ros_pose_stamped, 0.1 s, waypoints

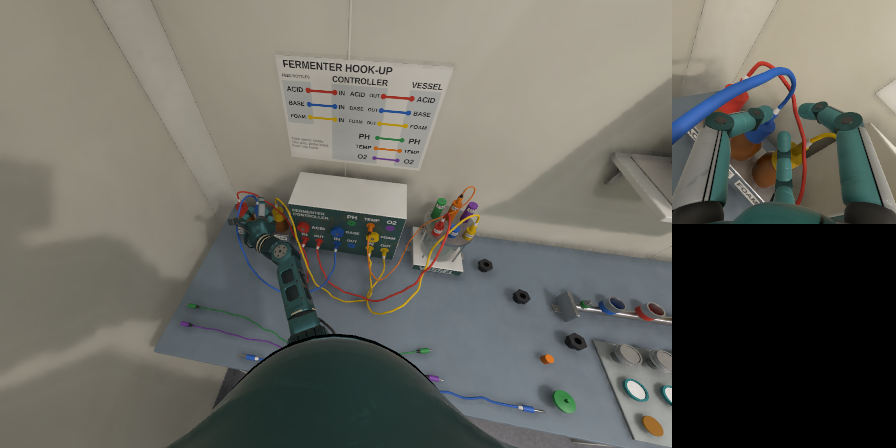R 670 251 178, 97 22 -10, 23 -96 15, 35, tips 0 -24 152, 25 14 153, -21 12 152. Base. Camera 105 0 815, 61 -1 -79, -1 -100 0
pose: {position: {x: 0.6700, y: 0.2511, z: 0.1780}, orientation: {x: -0.729, y: -0.139, z: -0.669, w: 0.023}}
gripper: {position: 0.0345}
thumb: {thumb_x: 0.0000, thumb_y: -0.0240, thumb_z: 0.1522}
index: {index_x: 0.0247, index_y: 0.0143, index_z: 0.1535}
middle: {middle_x: -0.0209, middle_y: 0.0121, middle_z: 0.1522}
base: {forward: 0.0000, left: 0.0000, turn_left: 0.000}

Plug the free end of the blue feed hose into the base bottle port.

pose: {position: {x: 0.6699, y: 0.2508, z: 0.1783}, orientation: {x: -0.729, y: -0.143, z: -0.669, w: 0.027}}
gripper: {position: 0.0327}
thumb: {thumb_x: 0.0000, thumb_y: -0.0244, thumb_z: 0.1527}
index: {index_x: 0.0221, index_y: 0.0127, index_z: 0.1529}
middle: {middle_x: -0.0209, middle_y: 0.0123, middle_z: 0.1524}
base: {forward: -0.0003, left: 0.0000, turn_left: 0.000}
